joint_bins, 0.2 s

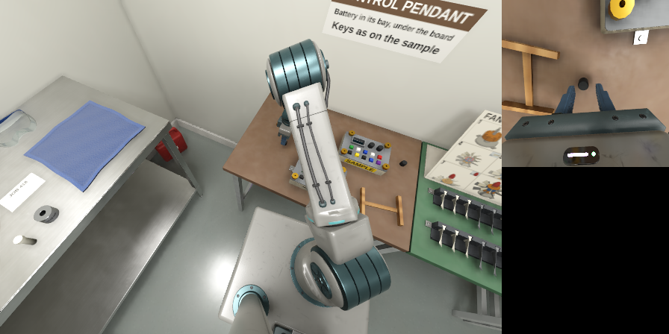R joints -41 55 -24 98 35 35 92, 548 208 43, 0 0 -100, -99 11 0, 38. Torso joints 573. Base. Camera -16 172 785, 45 16 -88, 33 -94 0

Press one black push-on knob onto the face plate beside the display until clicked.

130 134 130 125 130 125 128 88 128 128 128 128
